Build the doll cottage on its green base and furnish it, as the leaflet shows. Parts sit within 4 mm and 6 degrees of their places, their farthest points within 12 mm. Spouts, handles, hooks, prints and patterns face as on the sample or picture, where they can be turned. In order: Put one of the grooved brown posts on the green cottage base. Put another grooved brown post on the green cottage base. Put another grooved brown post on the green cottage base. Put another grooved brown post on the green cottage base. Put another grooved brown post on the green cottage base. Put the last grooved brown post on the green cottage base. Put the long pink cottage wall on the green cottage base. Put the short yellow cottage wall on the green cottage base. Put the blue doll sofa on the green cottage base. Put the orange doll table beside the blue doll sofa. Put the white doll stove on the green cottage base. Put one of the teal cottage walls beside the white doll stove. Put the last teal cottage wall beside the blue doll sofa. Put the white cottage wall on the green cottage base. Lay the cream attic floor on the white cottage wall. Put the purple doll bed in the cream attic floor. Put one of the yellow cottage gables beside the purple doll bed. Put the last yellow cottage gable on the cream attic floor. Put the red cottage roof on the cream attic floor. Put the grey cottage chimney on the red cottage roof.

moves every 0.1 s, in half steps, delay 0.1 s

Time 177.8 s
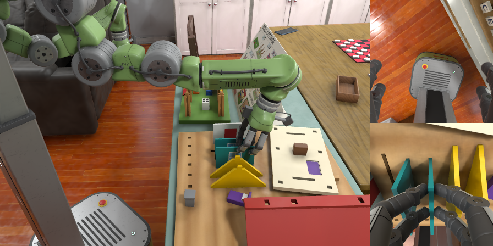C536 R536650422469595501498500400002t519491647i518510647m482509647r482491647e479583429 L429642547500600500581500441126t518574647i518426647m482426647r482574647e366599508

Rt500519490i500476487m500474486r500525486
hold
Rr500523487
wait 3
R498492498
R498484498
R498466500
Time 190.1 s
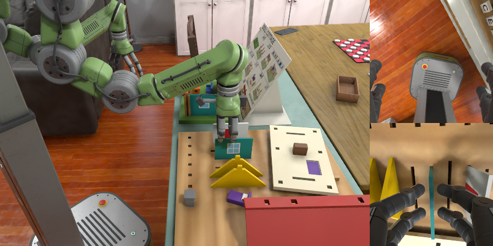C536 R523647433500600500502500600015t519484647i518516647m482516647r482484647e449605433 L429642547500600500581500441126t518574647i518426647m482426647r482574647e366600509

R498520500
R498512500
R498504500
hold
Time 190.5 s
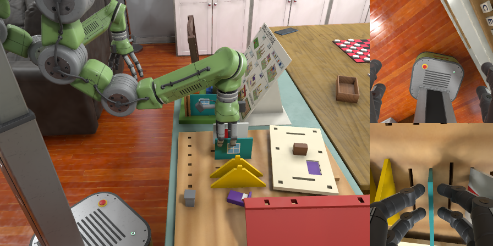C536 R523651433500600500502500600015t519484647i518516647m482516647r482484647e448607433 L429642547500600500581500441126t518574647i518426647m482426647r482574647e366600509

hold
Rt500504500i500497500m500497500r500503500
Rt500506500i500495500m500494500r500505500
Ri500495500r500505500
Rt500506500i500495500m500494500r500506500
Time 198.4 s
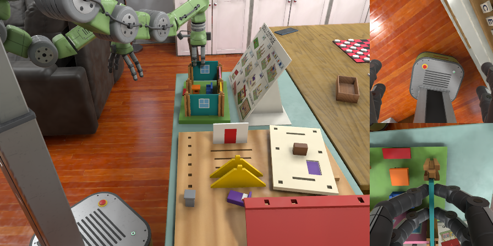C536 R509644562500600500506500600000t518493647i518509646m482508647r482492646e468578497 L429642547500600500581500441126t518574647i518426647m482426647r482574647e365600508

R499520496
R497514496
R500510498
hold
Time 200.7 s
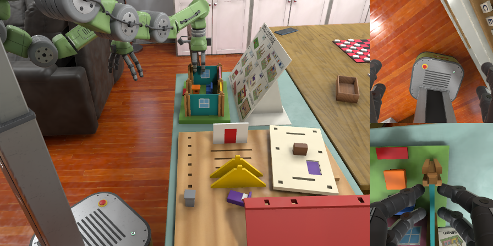C536 R509646562501600501507499600015t518484647i518516647m482516647r482484647e467579496 L429642547500600500581500441126t518574647i518426647m482426647r482574647e365600508

R498448490
R501450473500498500500
R504466453
R509482423
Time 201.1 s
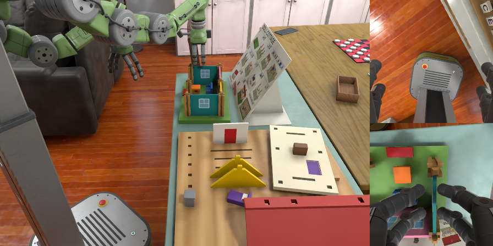C536 R510637559501600501506499600015t518484647i518516647m482515647r482484647e467583492 L429642547500600500581500441126t518574647i518426647m482426647r482574647e365600508

R513494394
R516500375
R517500367498498502500
R516502363
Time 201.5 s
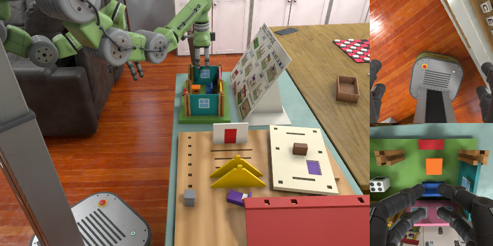C536 R513635536501600502506498600015t518484647i518516647m482515647r482484647e464595475 L429642547500600499581500441126t518574647i518426647m482426647r482574647e366600508

R516502363496498501500
R516500363
R516500363
R518502363
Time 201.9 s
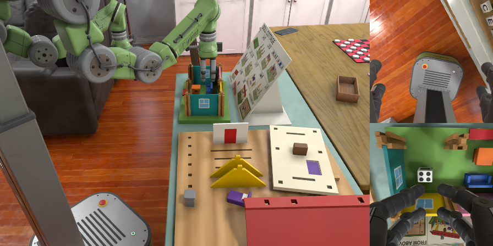C536 R516635506501600502504498600015t518484647i518516647m482515647r482484647e459599457 L429642547500600500581500441126t518574647i518426647m482426647r482574647e366600509

R518502363496498501500
R516500363
R516502365
R516508373
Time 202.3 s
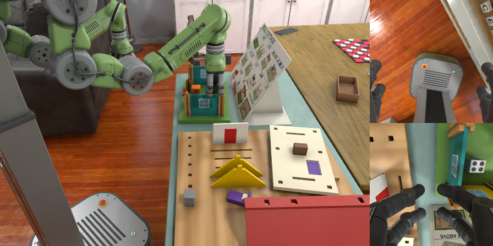C536 R520635477500600501503499600015t518484647i518516647m482515647r482484647e454599445 L429642547500600500581500441126t518574647i518426647m482426647r482574647e366600509

R514516386496498501500
R509530413
R505542440
R503534469
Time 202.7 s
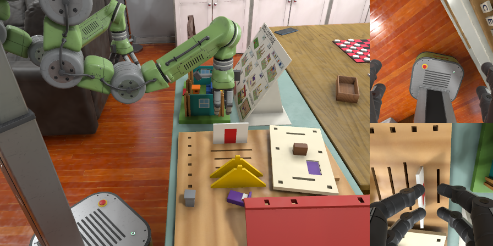C536 R523640456500600500503500600015t518484647i518516647m482515647r482484647e451603439 L429642547500600500581500441126t518574647i518426647m482426647r482574647e366600509

R500520488
hold
hold
R498500500
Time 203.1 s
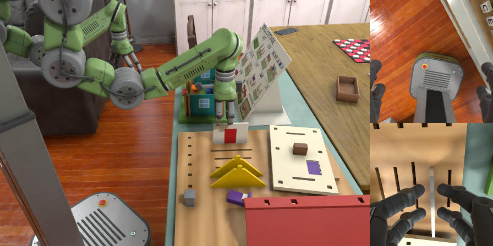C536 R523644453500600500503500600015t518484647i518516647m482515647r482484647e451604438 L429642547500600500581500441126t518574647i518426647m482426647r482574647e366600509

hold
hold
R498506500
R498514500
R498520500502498500500
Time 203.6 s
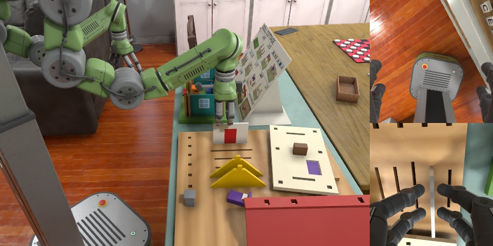C536 R523646453500600500503500600015t518484647i518516647m482515647r482484647e451605438 L429642547500600500581500441126t518574647i518426647m482426647r482574647e366600509

R498524498
R498518498
R498512500
hold
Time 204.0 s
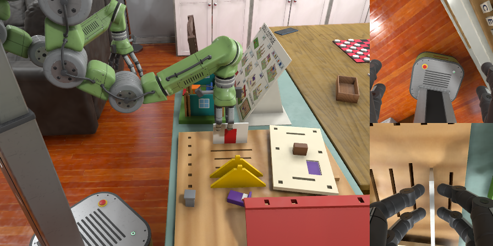C536 R523650453500600500502500600015t518484647i518516647m482515647r482484647e450607438 L429642547500600500581500441126t518574647i518426647m482426647r482574647e366600509

hold
hold
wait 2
R496500501
hold
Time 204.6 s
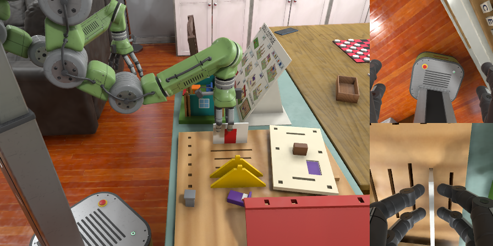C536 R523651453500600500502500600015t518484647i518516647m482515647r482484647e450608438 L429642547500600500581500441126t518574647i518426647m482426647r482574647e366600509

hold
R498498500
hold
Rt500503500i500497500m500496500r500503500
Rt500506500i500495500m500494500r500505500
Ri500495500m500494500r500505500
Rt500506500i500494500m500494500r500505500
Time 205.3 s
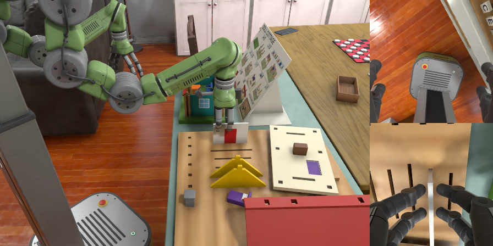C536 R523651453500600500502500600008t518488647i518513647m482511647r482487647e450608438 L429642547500600500581500441126t518574647i518426647m482426647r482574647e366600509

Rt500506500i500494500m500494500r500505500
Rt500501500i500494500m500498499r500505500
Rt500505498i500494498m500493497r500505498
Rt500511494i500485492m500483492r500514493
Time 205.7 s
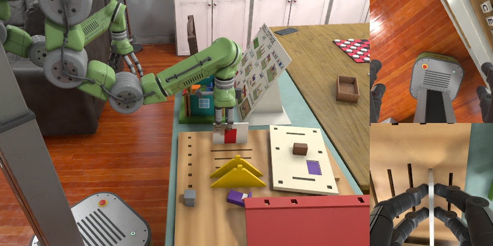C536 R523651453500600500502500600003t518490648i518509648m482509648r482490648e450608438 L429642547500600500581500441126t518574647i518426647m482426647r482574647e366600509

Rt500518491i500478487m500475487r500522488
Rt500518490i500476485m500474485r500524486
Ri500476487r500523487
Rm500475486
Rt500517491
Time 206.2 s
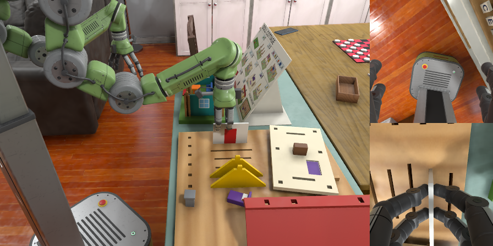C536 R523651453500600500502500600000t518492646i518508646m482507647r482491646e450608438 L429642547500600500581500441126t518574647i518426647m482426647r482574647e366600509

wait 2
R500492500
R500484500
R498464500
R499444506
R500424522
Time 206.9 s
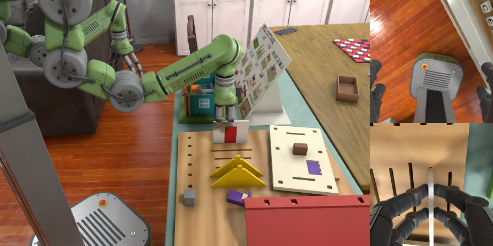C536 R523646454500600500502500600000t518492646i518508646m482507647r482491646e451604439 L429642547500600500581500441126t518574647i518426647m482426647r482574647e366600509

R502414542500502500500
R505412570
R503414595498502500500
R496426614500504500500
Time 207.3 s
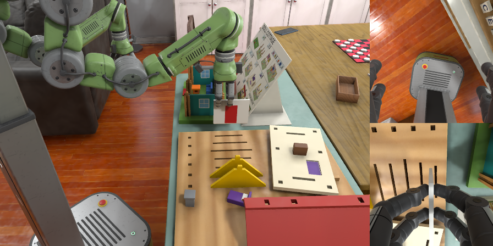C536 R524628466500600500503500600000t518492646i518508646m482507647r482491646e457590444 L429642547500600500581500441126t518574647i518426647m482426647r482574647e366600509

R487442622
R477466622502502500500e513456550 Le500502500
R471484621500504500500e507472552
R462494619
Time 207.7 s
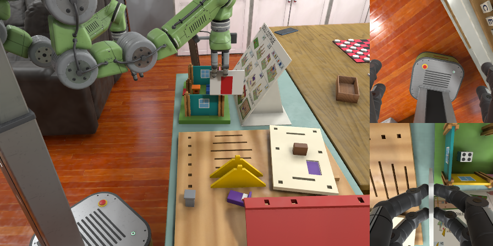C536 R521617492500600499505501600000t518492646i518508646m482507647r482491646e460580456 L429642547500600500581500441126t518574647i518426647m482426647r482574647e366600509

R453498614502502500500
R448500605504502499500
R448502593502502500500
R457506569502502500500
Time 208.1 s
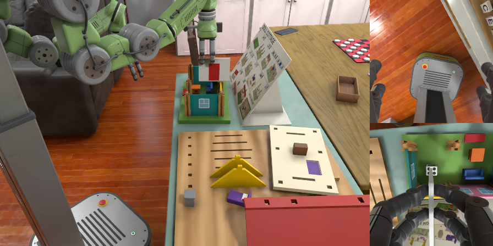C536 R512617516500600499507501600000t518492646i518508646m482507647r482491646e460581467 L429642547500600500581500441126t518574647i518426647m482426647r482574647e366600509

R469508544
R482512522
R493512507
R498508500
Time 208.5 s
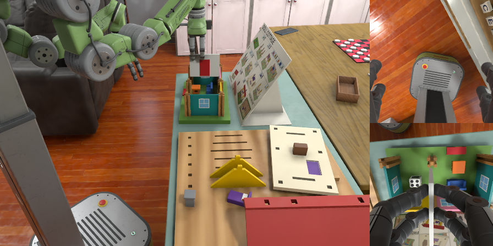C536 R506619525500600499508501600000t518492646i518508646m482507647r482491646e459583470 L429642547500600500581500441126t518574647i518426647m482426647r482574647e366600509

hold
hold
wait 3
R499498496
hold
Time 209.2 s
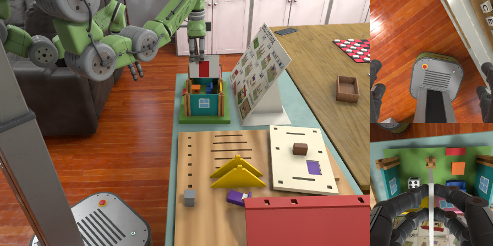C536 R506620525500600500508500600000t518492646i518508646m482507647r482491646e459584470 L429642547500600500581500441126t518574647i518426647m482426647r482574647e366600509

hold
hold
R498502498502498500500
R500508500
R500510500502498500500
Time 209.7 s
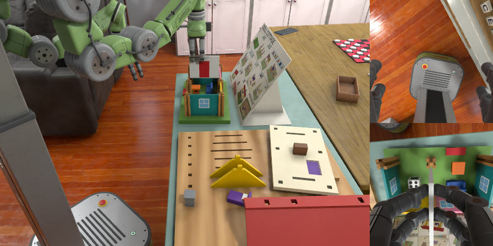C536 R506621525500600500507500600000t518492646i518508646m482507647r482491646e459585470 L429642547500600500581500441126t518574647i518426647m482426647r482574647e366600509

R498510498e498502498
R498510498e498498498
R498508498e500500500
R498508498e500500498 Le502502502
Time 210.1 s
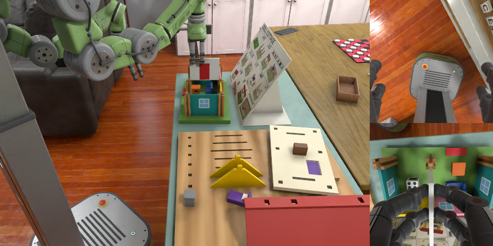C536 R506623525500600501506499600000t518492646i518508646m482507647r482491646e458585469 L429642547500600500581500441126t518574647i518426647m482426647r482574647e366600508

R500508498e500502500
R500508498e500506502
R498508498e500506502
R498504498
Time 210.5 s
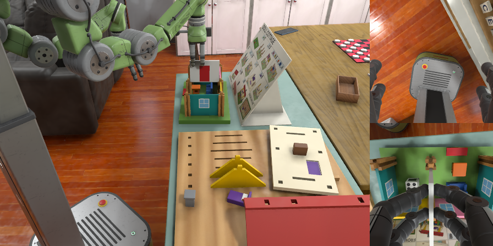C536 R506625525500600501506499600000t518492646i518508646m482507647r482491646e458586469 L429642547500600500581500441126t518574647i518426647m482426647r482574647e366600509

hold
hold
R498510498
R498524498
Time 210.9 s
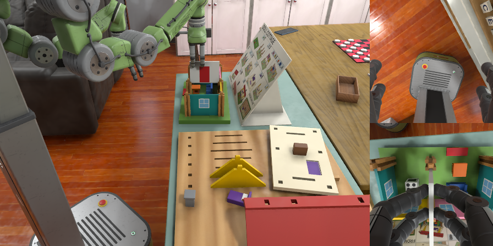C536 R506626525500600501506499600000t518492646i518508646m482507647r482491646e458587469 L429642547500600500581500441126t518574647i518426647m482426647r482574647e366600509

R498538498
R500544498
R500550498
R500550498
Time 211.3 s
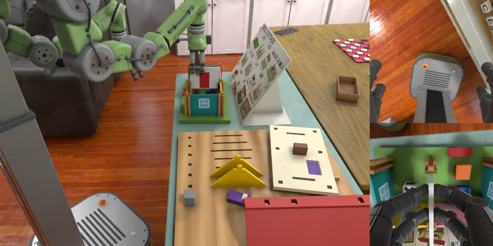C536 R506635525500600501506499600000t518492646i518508646m482507647r482491646e457593468 L429642547500600500581500441126t518574647i518426647m482426647r482574647e366600509

R498546498
R498540498
R498530498
R500522498
